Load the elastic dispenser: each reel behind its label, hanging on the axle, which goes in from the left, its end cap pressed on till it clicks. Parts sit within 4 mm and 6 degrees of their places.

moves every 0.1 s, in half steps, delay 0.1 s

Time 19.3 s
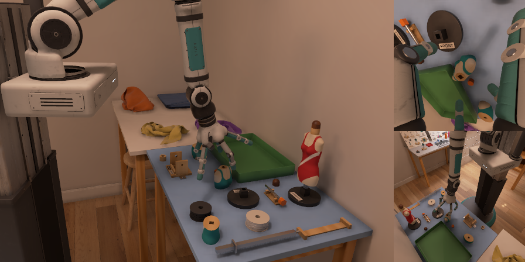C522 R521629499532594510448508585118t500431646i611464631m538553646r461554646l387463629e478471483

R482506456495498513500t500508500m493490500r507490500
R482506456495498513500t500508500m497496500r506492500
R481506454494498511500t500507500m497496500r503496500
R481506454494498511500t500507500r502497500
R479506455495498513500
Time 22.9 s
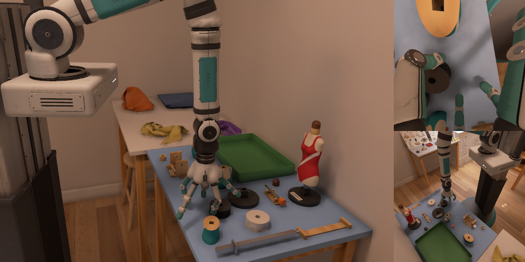C522 R506649465500600499444500583083t500450647i613464629m529540646r471540647l388464630e491484464

R520466506502462499500
R526478508502454499500
R526480510500452500500
R525480511500452500500
R526480510500454500500
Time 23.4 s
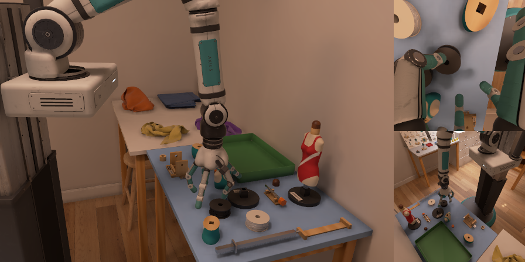C522 R512638468500600500418500558083t500450647i613464629m529540646r471540647l388464630e487476464

R526482508500456500500
R520484506502460499500
R515488504502470499500
R510490502500482500500
R504494500500490500500
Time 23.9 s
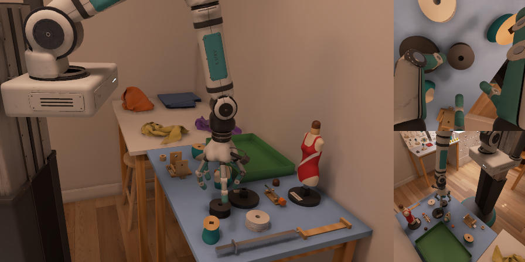C522 R518634470500600500403500523083t500450647i613464629m529540646r471540647l388464630e485475465

hold
hold
R497514499
R497532499
R499552498
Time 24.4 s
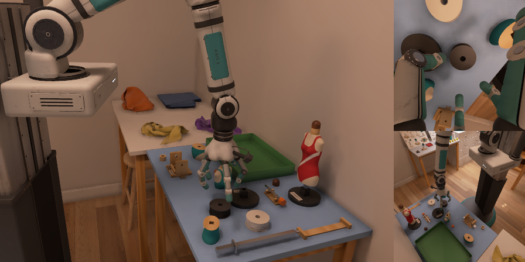C522 R519634470500600500402500519083t500450647i613464629m529540646r471540647l388464630e486475465

R499564498500502500500
R499562498
R497550499
R497538499
R497528499
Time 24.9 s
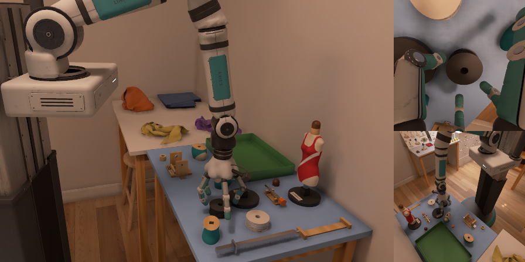C522 R519650470499600500402499520083t500450647i613464629m529540646r471540647l388464630e492488466

R499514498
hold
hold
hold
Rt500504500m498498500r502497500l499499499
Rt500507500m496495500r504495500
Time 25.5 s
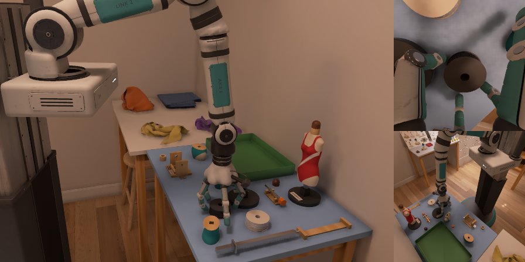C522 R519653470500600500402500520083t500450647i613464629m529540646r471540647l388464630e494492466

Rt500510500m494492500r506492500
Rt500505500m497495500r503496500
Rt500501500m501500500r503496500
Rt500503499m499498500r501499500
Rt500507498i497501503m497495499r502497499l502501502
Rt500508498i494502505m495494499r503497499l506502505
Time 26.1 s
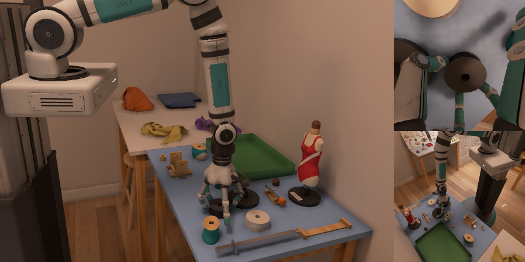C522 R519653470500600500402500520069t500457647i613464629m526536647r476533647l387463629e494492466

R497488499m496494498l507503506
R497470499t500507498i494502505m496492498r502497499l506502505
R498448501i494502505m496491498l506502505
R495426504499498498500i494502505l506502505
R486414517499494498500i494502504l506502504
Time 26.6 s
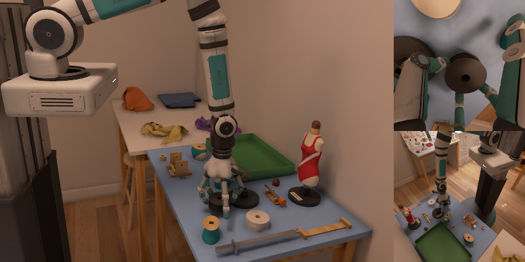C522 R519646471500600500402500520065t500459646i604466636m525537647r479529645l396466637e492487466

R472412539500490500500i494502504
R460414558498486501500i493502504
R452416568497484499500i493502504l504501503
R446420575498482496500i494502503l506502503
R445424578500478496500i495502503l504501503
